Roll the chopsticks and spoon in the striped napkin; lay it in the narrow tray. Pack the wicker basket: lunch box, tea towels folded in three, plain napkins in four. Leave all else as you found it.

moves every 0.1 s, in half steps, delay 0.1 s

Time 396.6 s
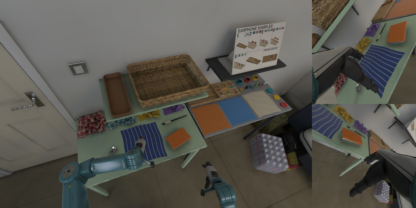C555 R586740294500600500509500600096t515488623i521606624m504606625e605735216 L492724324500600500491500400096t515512623i521394624m504394625e420695285

hold
B502498505
B506492517
B511484533
B516477547
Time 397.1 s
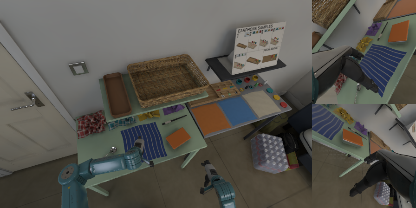C555 R585740298500600500506500600096t515488623i521606624m504606625e606735219 L490724324500600500494500400096t515512623i521394624m504394625e420695283

B521472558
B524469566
B525469569
B524470567
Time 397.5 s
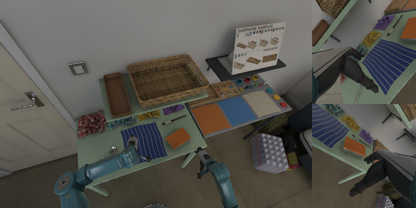C555 R579740318500600500487500599096t515488623i521606624m504606625e613735242 L481724327500600500512500401096t515512623i521394624m504394625e419695275

B522472560
B518476550
B513482537
B507490522
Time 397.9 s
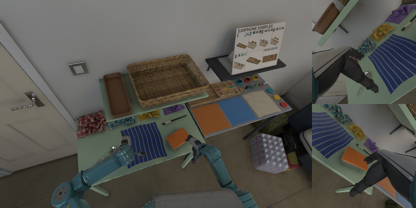C555 R569740337500600500471500596096t515488623i521606624m504606625e616735269 L472724328500600500529500404096t515512623i521394624m504394625e420695265

hold
hold
hold
hold
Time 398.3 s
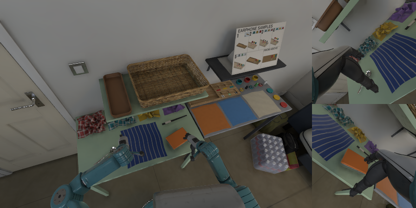C555 R567740338500600500468500595096t515488623i521606624m504606625e616735275 L470724328500600500532500405096t515512623i521394624m504394625e420695263

hold
hold
R496502512t500501501i500499501m500498500 L494506500500498500500t500499500i500501500m500502500
R491506524t500504501i500497501 L488512500500496500500t500496501i500503501
R485510536500498500500t500517504i500488503m500492501 L482518502500494500500t500483504i500512503m500508501
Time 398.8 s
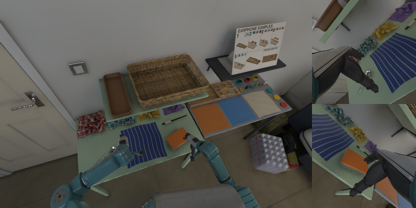C555 R567740339500600500468500595096t515488623i521605624m504606625e616735275 L470724328500600500532500405096t515512623i521395624m504394625e420695263

R483510542t500506501i500494501m500496500 L480522502500494500500t500494501i500507501m500504500
R481512548500498500500m500496500 L476526503500492500500m500504500
R479512555t500499500m500500499 L472528503500492500500t500502500i500498500m500500499
R477514559500496500500t500512501i500493501m500495500 L470530503500492500500t500489501i500506501m500505500
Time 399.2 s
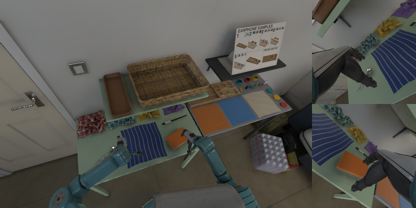C555 R564743348500600500467500594086t515498625i521597626m504600626e612735281 L465729328500600500537500407086t515502625i521404626m504400626e419697260

R477516563t500502500i500497500m500496500 L468534503500490500500t500498499i500502499m500504500
R477516563502498500500t500498498i500498499m500495500 L466534503500488500500t500501498m500505500
R475516563502498500500t500495498i500500499m500495500 L466536503500488500500t500503499i500500499m500505500
R475518563t500500499i500498499m500495500 L464538505502490500500t500497500i500504500m500505500
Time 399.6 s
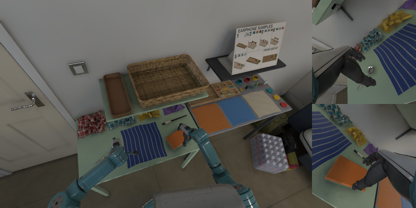C555 R559746361500600499465501594078t515501625i521593626m504596625e607733290 L459736329500600499543499410079t515499625i521406626m504404625e417699256

R477518559502498500500t500504500i500496500m500495500 L464540503500490500500t500495500i500505500m500505500
R479518555502496502500t500505500i500495500m500495500 L462538503500488500500t500497500i500504500m500505500
R481518550t500505500i500494500m500495500 L462538503500488500500t500495500i500504500m500505500
R481520548t500505500i500495500m500495500 L462538505502488500500i500504500m500505500
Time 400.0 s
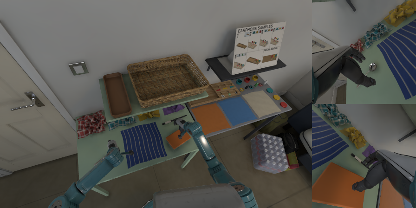C555 R554750374500600500463500593072t515502624i521590625m504589625e601730297 L451744330500600500550499414071t515496625i521410626m504411625e416701252

R483520546t500505500i500495500m500495500 L464538505502488500500t500494500i500504500m500505500e498504490
R483524546500498500500t500505500i500495500m500495500 L466536503500488500500t500497500i500504500m500505500
R483528546t500504500i500495500m500495500 L466534503500490500500t500495500i500504500m500505500
R481530544502498500500t500504500i500495500m500496500 L468534503500490500500t500497500i500505500m500505500
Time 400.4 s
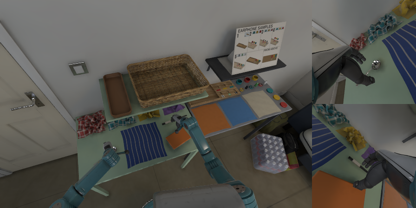C555 R550754384500600499462500593060t515508624i521583625m504583625e596727303 L443752331500600500558500419060t515491625i521415626m504417625e416702249

R481528542502498500500t500504500i500495500m500495500 L470532503500490500500t500495500i500505500m500505500
R483528542t500504500i500496500m500496500 L474528503500492502500i500505500m500505500
R487528540t500504500i500495500m500495500 L476524503500492502500t500494500i500505500m500505500
R487524534t500504500i500496500m500496500 L480522502500494500500t500491500i500505500m500505500
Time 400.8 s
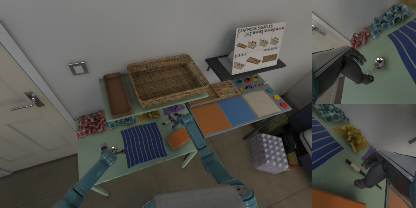C555 R546761394500600500461500592049t515513624i521577625m504577625e590722309 L437759331500600500563500423049t515486625i521421626m504423625e416704248

R489520528502498500500t500504500i500495500m500495500 L482518502502494500500t500494500i500505500m500505500
R491516522t500504500i500496500m500496500 L486514500t500496500i500506500m500505500
R492512516t500505500 L490510500500496500500t500495500i500506500
R496506508t500505500 L494506500t500495499i500503499
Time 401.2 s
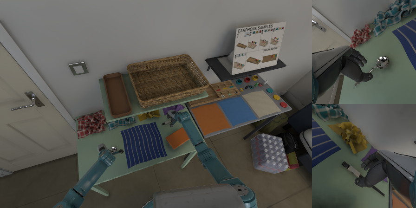C555 R544765400500600500460500592039t515518624i521571625m504572625e586718313 L433763332500600500567500425036t515479625i521427626m504429625e417705247

Rt500502500i500499500m500499500 Lt500487497i500508498m500504499
Rt500506499i500495499m500497499 Lt500498500i500502500m500501500
Rt500502500i501500500m499500500 Lt500495499i500504500m500502499
Ri500501500m500501500 Lt500505501i500497501m500499500
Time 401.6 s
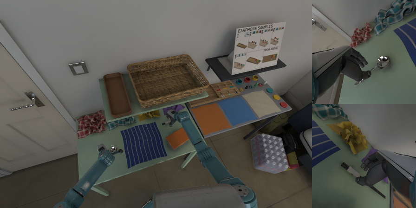C555 R543766401500600500460500592032t515522624i521569625m504570625e585717314 L432764332500600500568500426021t516470623i521435624m504433625e417706248

R500504500 L500504500
R500508500 L498510498
R500512500 L498514498
R500514500 L498518496
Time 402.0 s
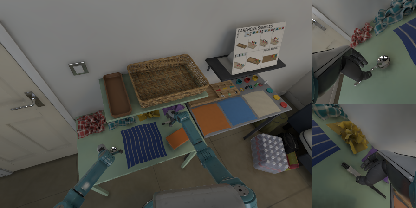C555 R544767401500600500460500592032t515523624i521570625m504571625e585717314 L432765332500600500568500426027t515474624i521432625m504432625e417706247

R500516500 L496520496
R500516500 L496520496
R498514500 L496518498
R498514498 L498516498
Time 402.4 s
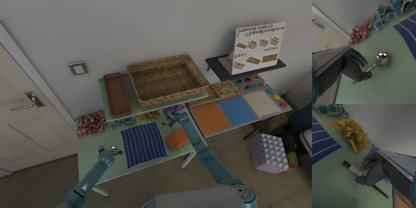C555 R544770401500600500460500592032t515523624i521570625m504571625e584717314 L431768331500600500568500426028t515475624i521432625m504432625e417707247

R500510500 L498512498
R500508500 L498508498
hold
hold
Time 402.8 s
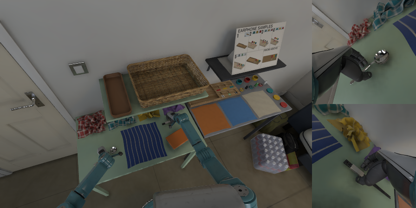C555 R543772401500600501460499592032t515523624i521570625m504571625e583717314 L431771330500600500567500426028t515475624i521432625m504432625e418708246

Rt500503500i500498500m500497500 Lt500497500i500503500m500502500
Rt500505500i500496500m500495500 Lt500495500i500505500m500504500
Ri500496500 Li500505500
Rt500506500i500496500m500495500 Lt500496500i500505500m500504500
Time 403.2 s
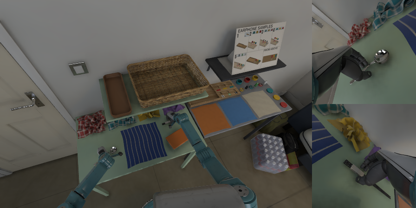C555 R543772401500600500460500592029t515524625i521567625m504567625e583717314 L431771330500600500567500426021t516471624i521435625m504435625e418708246

Rt500506500i500496500m500495500 Lt500496500i500505500m500504500
Rt500507499i500496500m500495500 Li500505500m500504500
Rt500508499i500496500m500495500 Lt499496500i500505500m500504500
Ri500496500m500495500 Lt499496500i500505500m500504500
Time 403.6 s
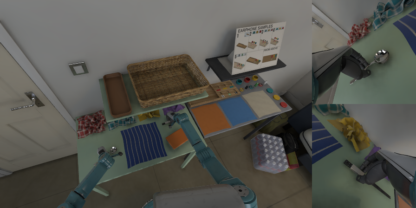C555 R543772401500600500460500592019t515527625i521562625m504561625e583717314 L431771330500600500567500426012t516467624i521441626m505440625e418708246

Rt500506500i500495500m500495500 Lt500496500i500506500m500504500
Rt500501500i500495500m499500500 Lt500496500i500506500m500504500
Rt500503500i500499500m500499500 Lt500496500m500504500
Rt501507498i500498499m500498499 Lt500499500i500502499m499500500
